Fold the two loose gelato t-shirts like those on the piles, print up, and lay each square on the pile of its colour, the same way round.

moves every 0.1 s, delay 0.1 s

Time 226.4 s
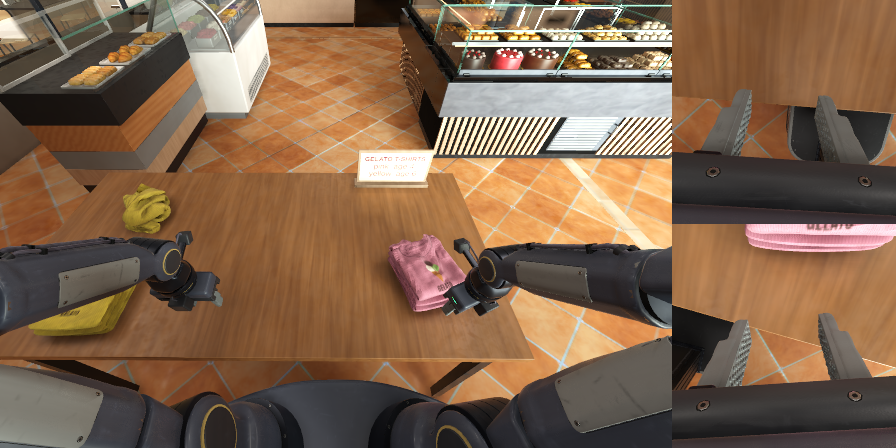C548 R572655322500599515592494538051e578535265 L425650323500599515600500499049e419536260 E500549

B501573500
B500575500
B500575500
B500576500
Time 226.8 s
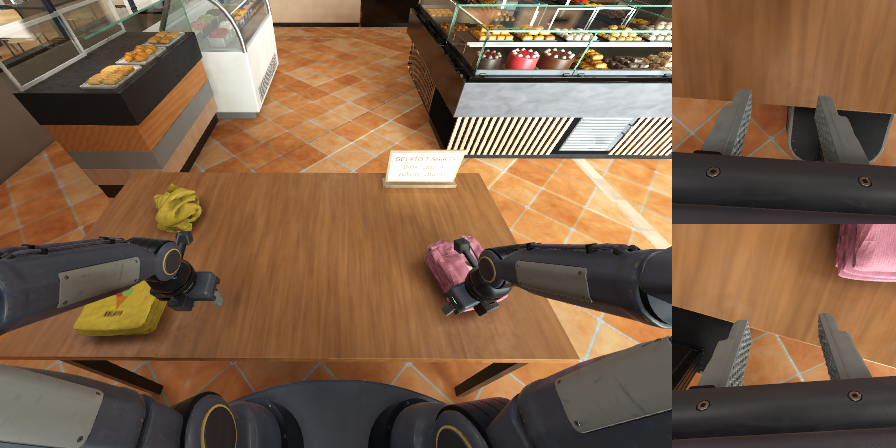C548 R572655322500599515592494538051e582535265 L425650323500599515600500499049e424536260 E500549

B500577500
B500577500
B500578500
B500577500
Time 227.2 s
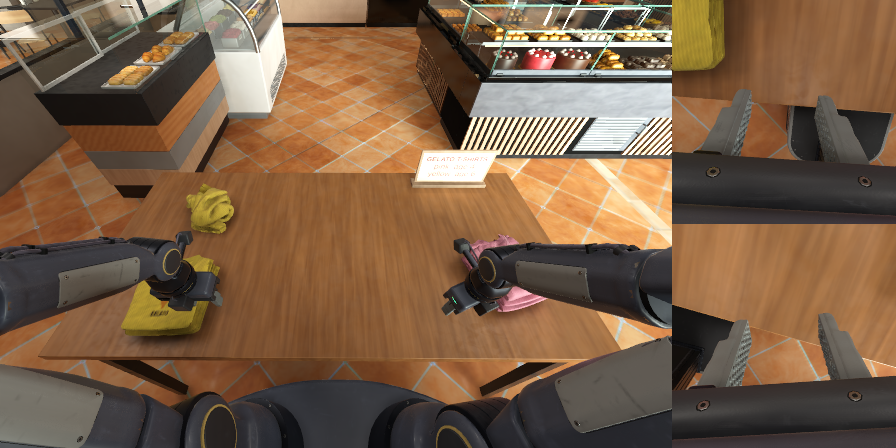C548 R572655322500599515592494538051e582535265 L425650323500599515600500499049e424536260 E500549

B500577500
B500574500
B500575500
B500572500
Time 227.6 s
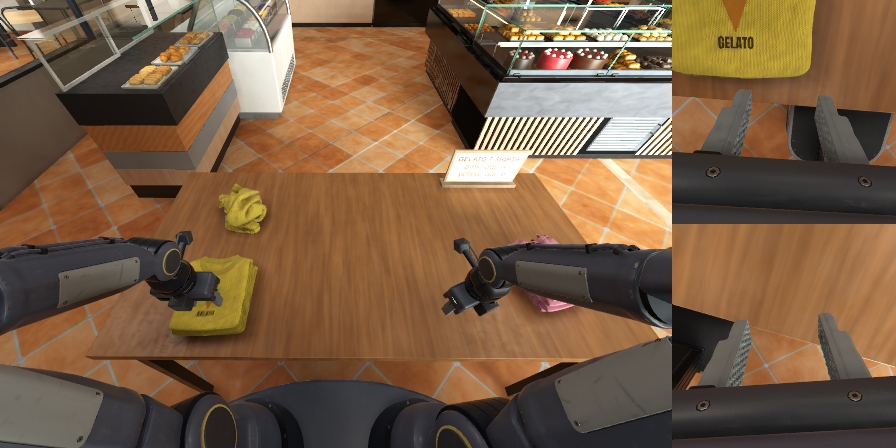C548 R572655322500599515592494538051e582535265 L425650323500599515600500499049e424536260 E500549

B500571500
B500567500
B500563500
B500562500
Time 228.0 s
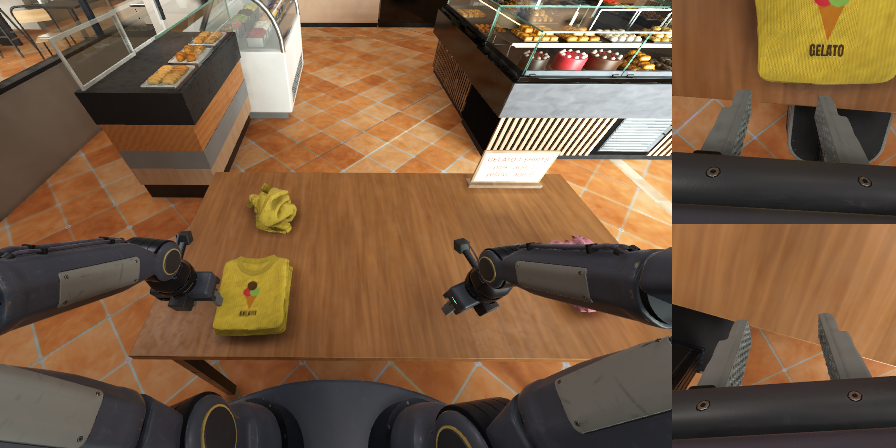C548 R572655322500599515592494538051e581535265 L425650323500599515600500499049e423536260 E500549

B501557500
B501554500
B500550500
B500545500
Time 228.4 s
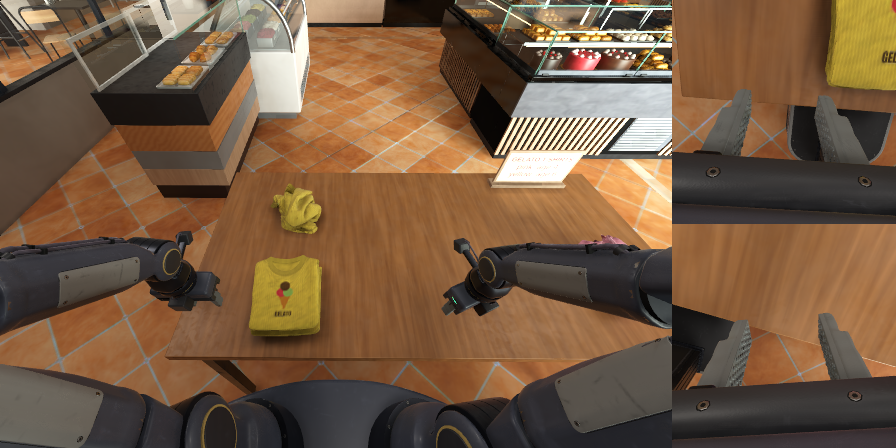C548 R572655322500599515592494538051e581535265 L425650323500599515600500499049e423536260 E500549

B500541500
B500536500
B500531500
B500526500
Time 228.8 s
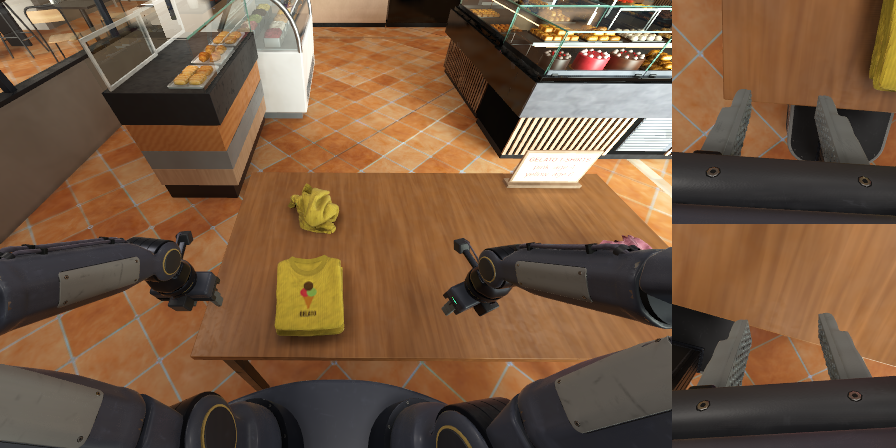C548 R572655322500599515592494538051e580535265 L425650323500599515600500499049e422536260 E500549

B500521500
B500516500
B500510500
hold
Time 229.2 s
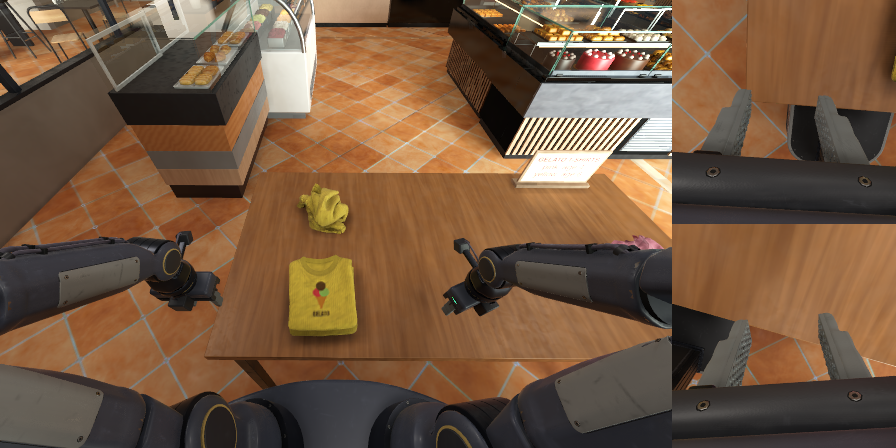C548 R572655322500599515592494538051e579535265 L425650323500599515600500499049e421536260 E500549

hold
hold
L504499504501500500500
L507498509502500500503
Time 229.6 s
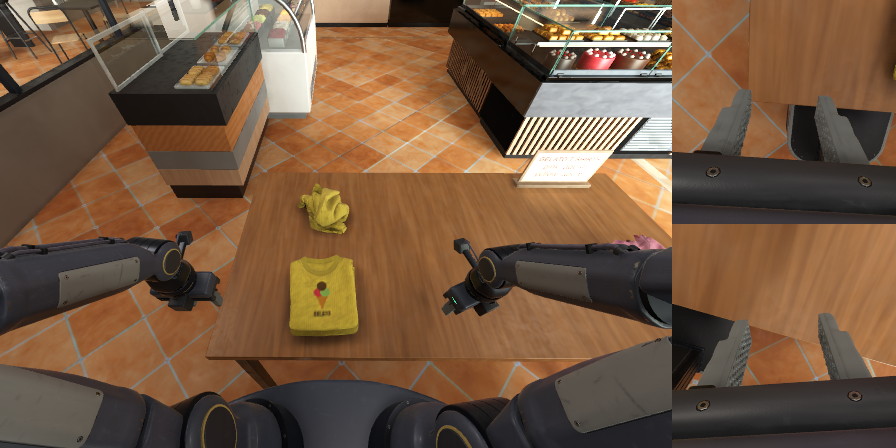C548 R572655322500599515592494538051e577535265 L425650323500599515600500499049e419536260 E500549

L512497515503501500500
L516497519503501500500
L520496525504501500500
L523496531506502499500
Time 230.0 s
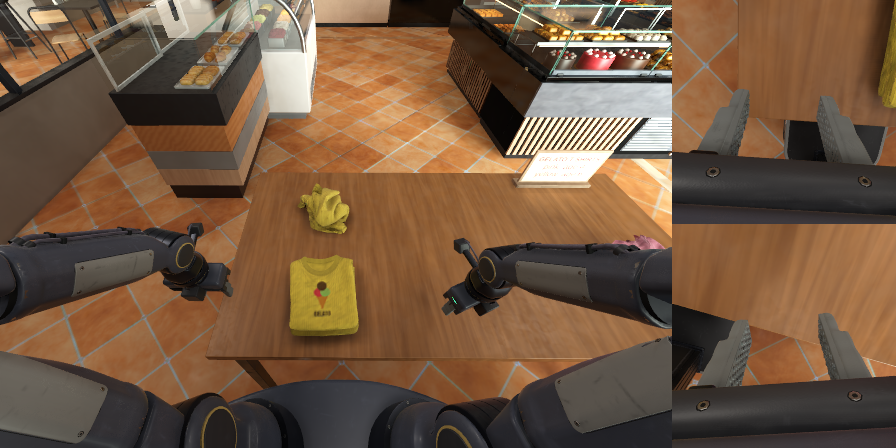C548 R572655322500599515592494538051e578535265 L430649330500598519600500499052e419536264 E500549

L526496536507502499500
L528496537507502500503
L529496540507502500500
L528497541507502499500
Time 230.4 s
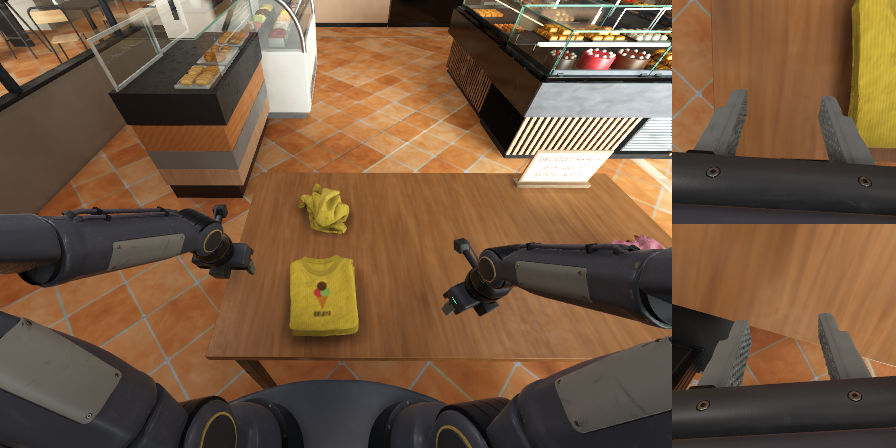C548 R572655322500599515592494538051e578535265 L442648345501596528600500496055e420538274 E500549

L527497540507501499500
L527497540507502500503
L526497541507502500500
L526498543508502499500
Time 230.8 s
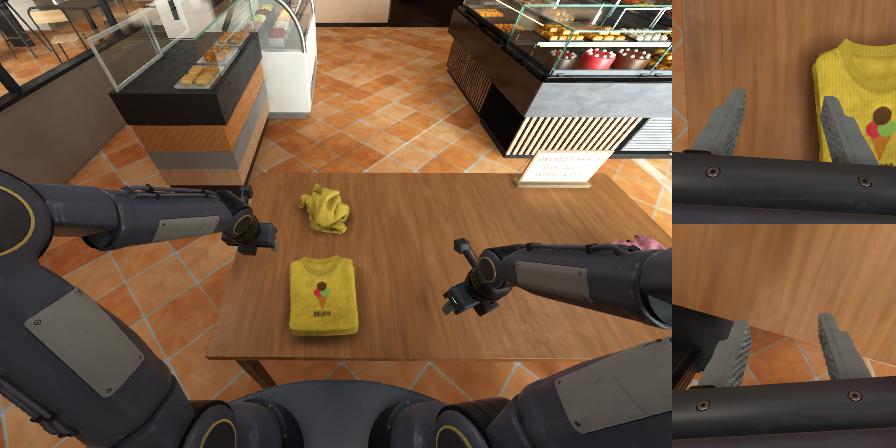C548 R572655322500599515592494538051e578535265 L453647363503593536600500493058e424541286 E500549

L525498543508502499500
L524498542508502500504
L524499542507501500500
L524500542507501499500
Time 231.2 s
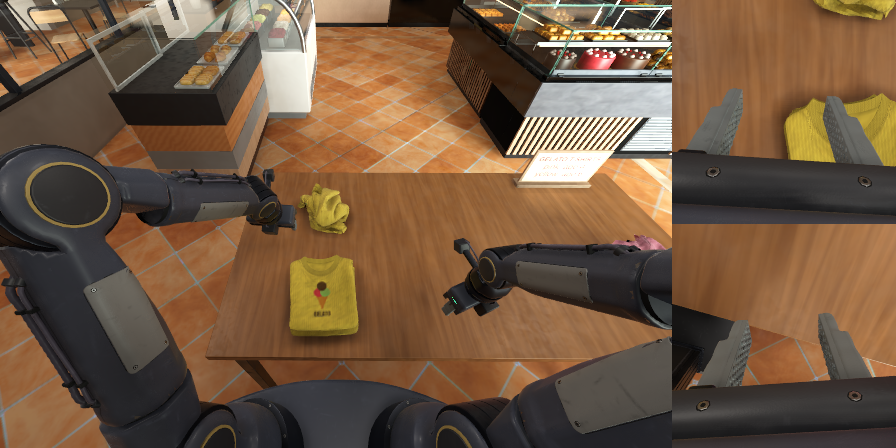C548 R572655322500599515592494538051e578535265 L464646381504589546600500490062e431545298 E500549

L522502542507501499500
L521505543507500499503
L520508543506500500500
L520510543506500500500e518526529
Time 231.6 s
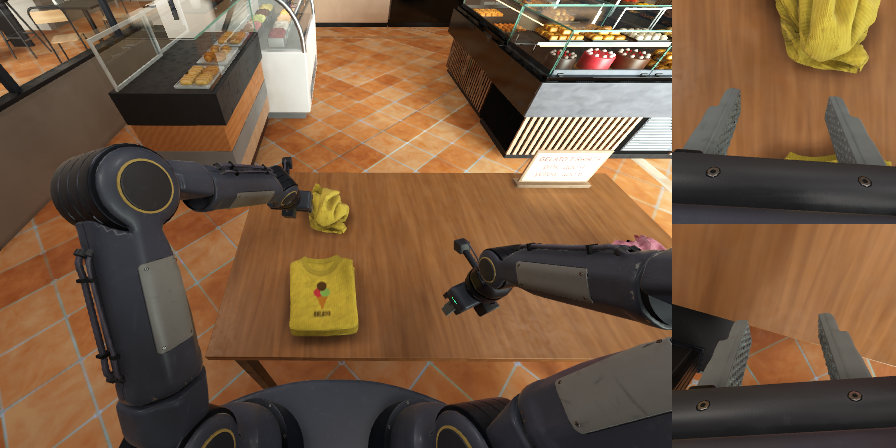C548 R572655322500599515592494538051e578535265 L473648399505584553600500490065e439551310 E500549

L519512543507500499500
L517514542507500499504
L516514539506500499500
L514513535505500500500
